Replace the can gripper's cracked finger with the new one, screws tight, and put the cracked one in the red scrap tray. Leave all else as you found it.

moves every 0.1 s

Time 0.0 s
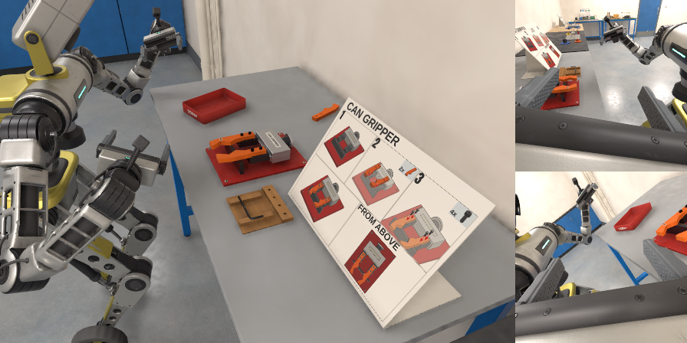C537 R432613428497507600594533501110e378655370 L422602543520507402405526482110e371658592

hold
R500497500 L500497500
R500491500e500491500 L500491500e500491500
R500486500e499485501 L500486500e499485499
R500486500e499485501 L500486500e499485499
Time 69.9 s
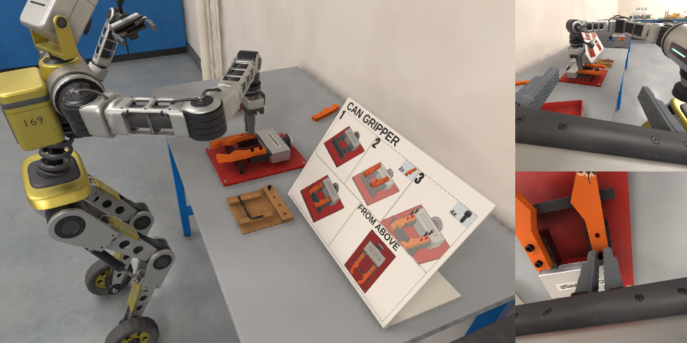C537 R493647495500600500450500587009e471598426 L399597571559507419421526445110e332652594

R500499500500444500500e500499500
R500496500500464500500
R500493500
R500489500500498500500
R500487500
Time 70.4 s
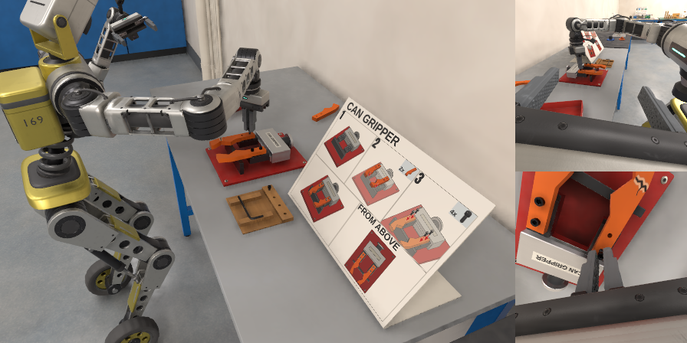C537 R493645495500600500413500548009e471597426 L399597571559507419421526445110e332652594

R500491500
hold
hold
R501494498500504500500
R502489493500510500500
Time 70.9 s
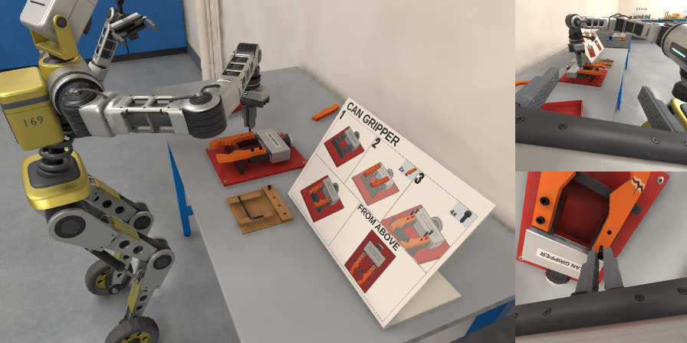C537 R493641494500600500413500550009e471595426 L399597571559507419421526445110e332652594

R506487479500528500500
R510488465500546500500
R512493457500555500500
R513498455500557500500e487498468
R514500454500557500500
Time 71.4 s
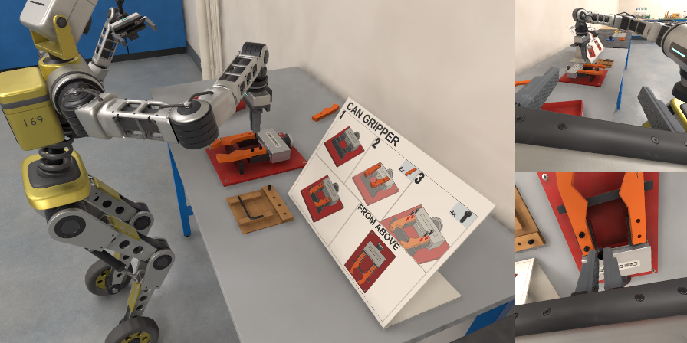C537 R498637477500600500475500597009e466594413 L399597571559507419421526445110e332652594

R513500453500557500500
R513500453500557500500
R513500454500557500500
R513500454500557500500
R513502455500557500500
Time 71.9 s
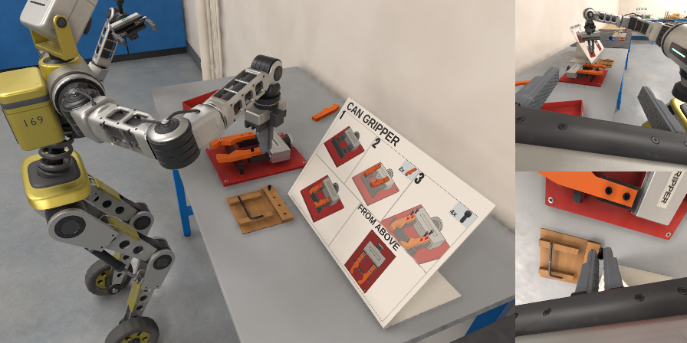C537 R504637454500600500564500576009e458597399 L399597571559507419421526445110e332652594

R512509459500556500500
R510517465500555500500
R508525474499549500500
R505530483499540500500
R502525492500524500500
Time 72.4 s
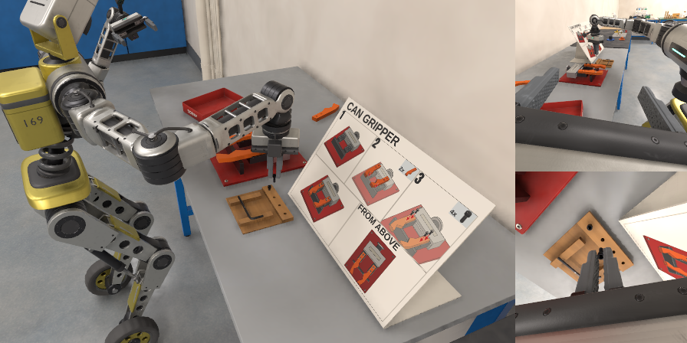C537 R510647435500600500599500484009e453601393 L399597571559507419421526444110e332652594

R500517497
R500508500
hold
hold
R500506501
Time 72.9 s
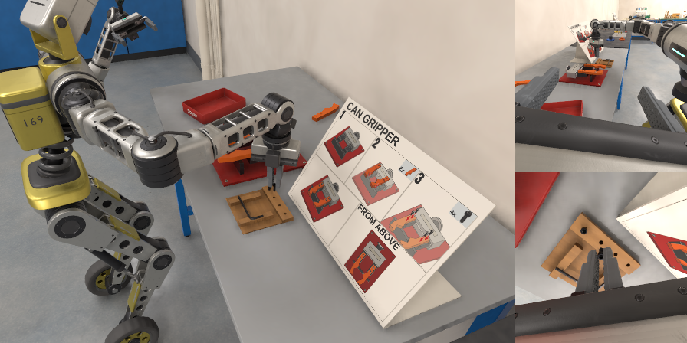C537 R510651434500600500597500476009e452602392 L399597571559507419421526445110e332652594

R501511501
R501512500
R500510500
R500509500
R500507500
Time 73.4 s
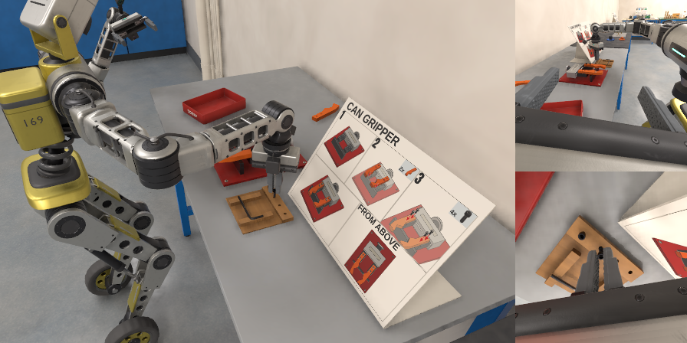C537 R510657435500600500597500476009e452602392 L399597571559507419421526445110e332652594

R500508500
R500508500
R500505500
hold
hold
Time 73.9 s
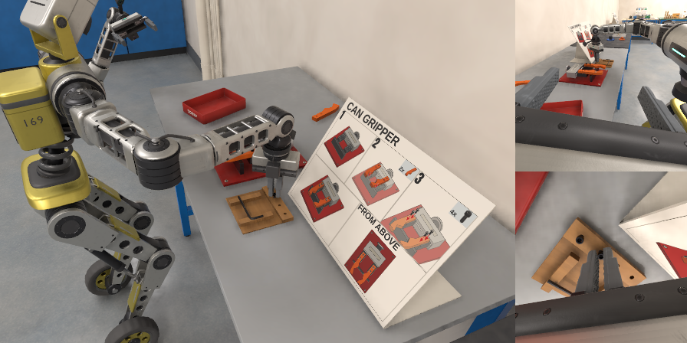C537 R510660435500600500597500476009e452603392 L399597571559507419421526445110e332652594

R500497500500500500517
R500493501e499495499 Le501500500
R499487502500502499500
R497480505501506497500
R493468513503513495500
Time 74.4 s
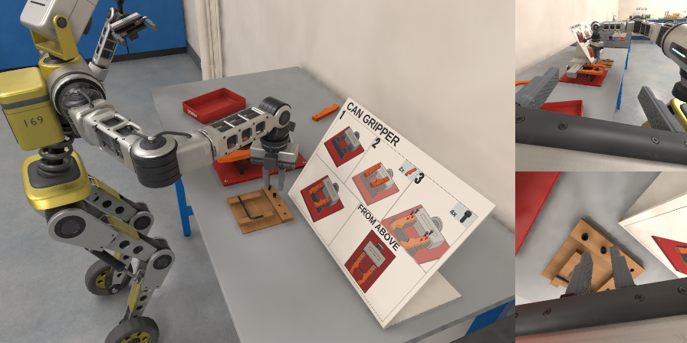C537 R509653436503600501595498470026e452601391 L399597571559507419421526445110e332652594

R489459522504519493500
R483466534505522491500
R478479543506523491500
R474490548508523492500
R473495550509522493500
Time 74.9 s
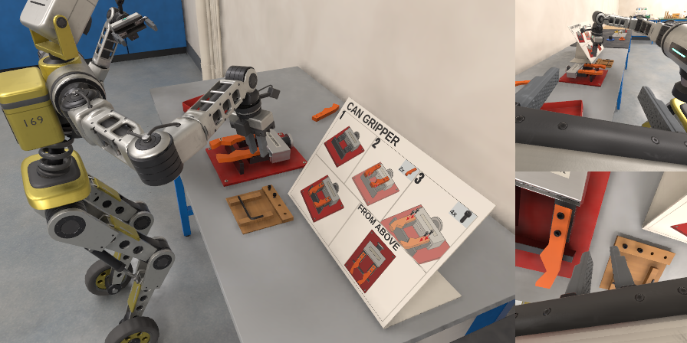C537 R498640457520598508575490434026e451600391 L399597571559507419421526445110e332652594

R473497551509521493500
R473497551509521493500e516491519
R473497550510521494500
R473496548511520494500
R477497542510517496500
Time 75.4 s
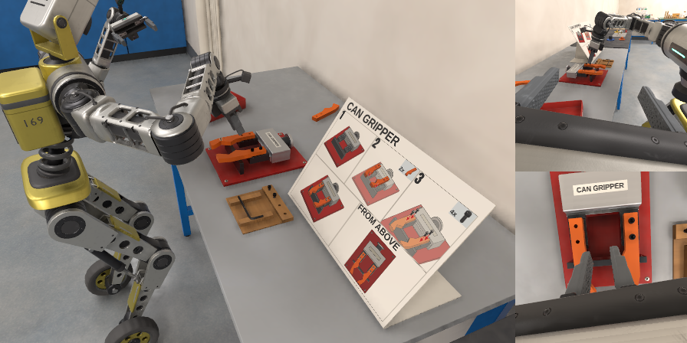C537 R486638481535593513547495412026e460596403 L399597571559507419421526445110e332653594

R482498532508513497500
R490499518505507498500
hold
hold
hold
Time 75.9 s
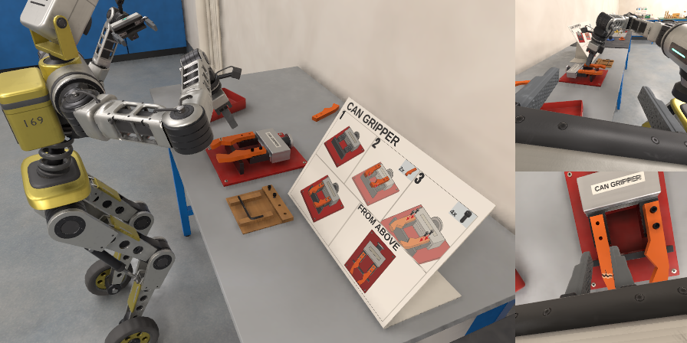C537 R481637490540590516536500407026e464595410 L399597571559507419421526445110e332652594

R504508501500500500515
R507516502
R509520503
R509520503
R508517503
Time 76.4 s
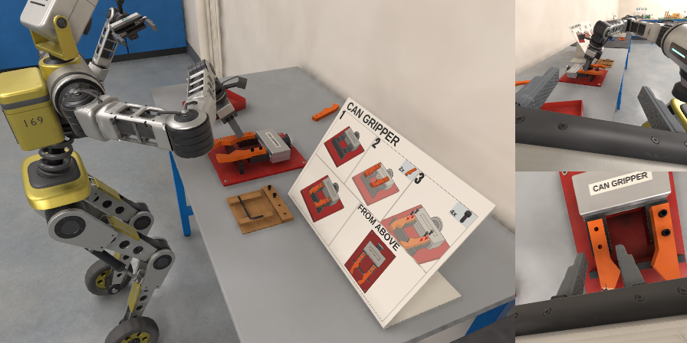C537 R485646491540591515536500407041e465598411 L399597571559507419421526444110e332653594

R505513502
R504509502
R503506501
R502503501
hold
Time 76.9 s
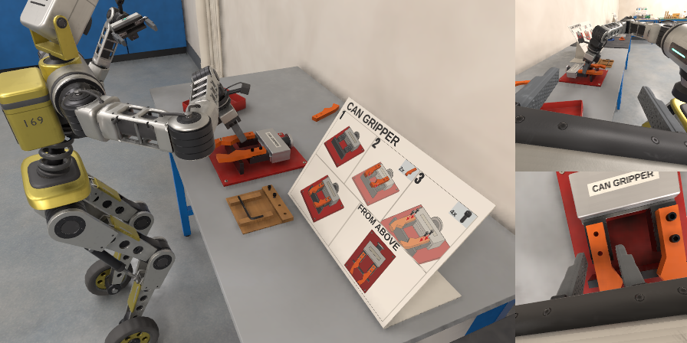C537 R486650492540590516536500407041e466599411 L399597571559507419421526445110e332653594

hold
hold
R500500500500500500460
hold
hold
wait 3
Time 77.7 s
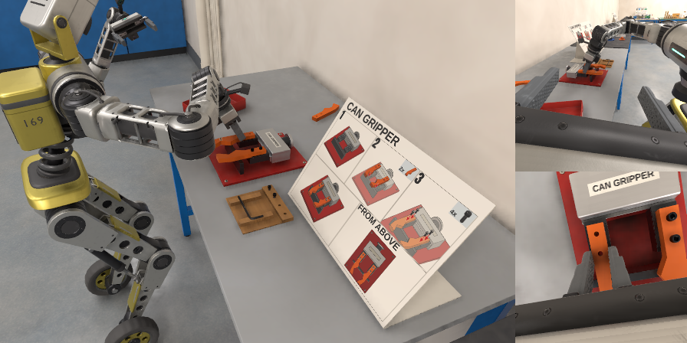C537 R486650492540590516536500407021e466599411 L399597571559507419421526445110e332653594

R499496500
R499492500
R500489501
R499486505500499500500e501490505
R494481521499495501500
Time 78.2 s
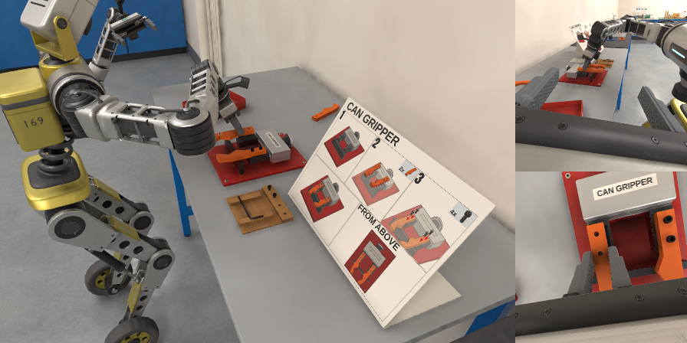C537 R486645493540590516537500407021e466597412 L399597571559507419421526445110e332653594

R488477539499490501500
R484484553499487501500
R482493558500485501500
R481499560500485501500
R481499561500486501500
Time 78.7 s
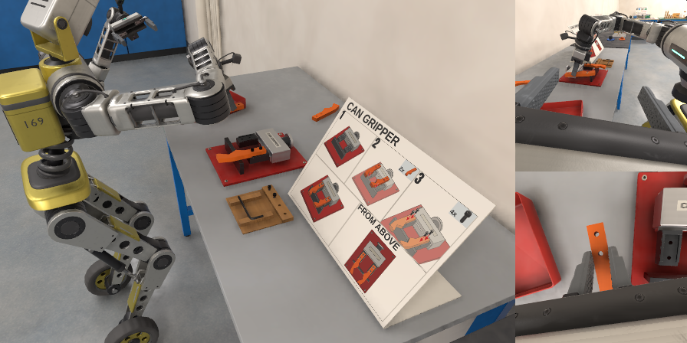C537 R477639523532592523559499419021e472593436 L399597571559507419421526445110e332653594

R481500561501486500500e500496555
R481500561501485500500
R481500560501485500500
R481500560501486500500
R482502560502486499500
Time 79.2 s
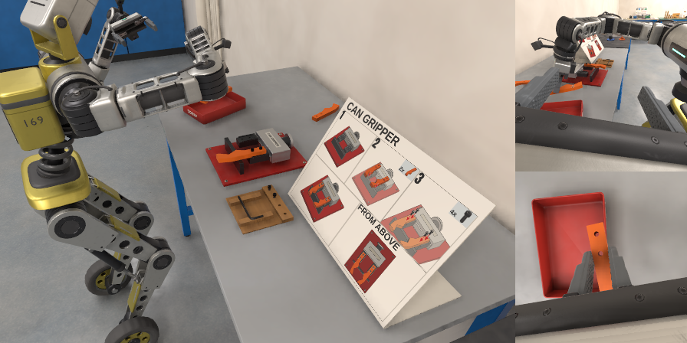C537 R467639555525592531578500438021e469592465 L399597571559507419421526444110e332652594

R482504559502486499500
R485507550502488499500
R489510537502491499500
R495508520501495499500
hold
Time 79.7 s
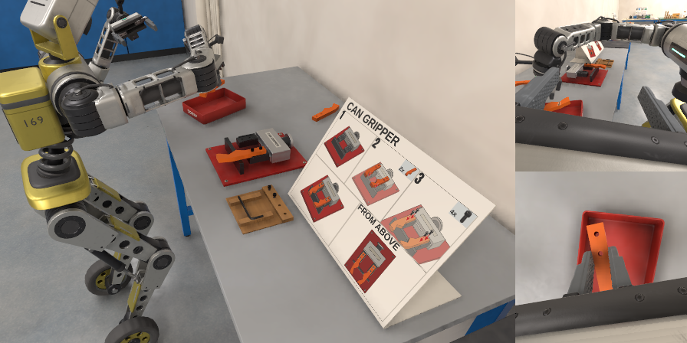C537 R460643575520591537587500452021e461596484 L399597571559507419421526445110e332652594

hold
hold
hold
hold
R499513493500496500500
R498527487500493500500
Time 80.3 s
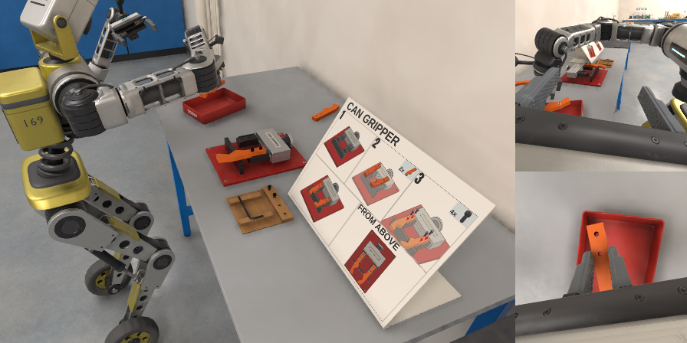C537 R460644574520591537588500453021e462597482 L399597571559507419421526444110e332652594

R498534489500495500500
R499532495500498500500
R499526498500499500500
R500518499
R500511500
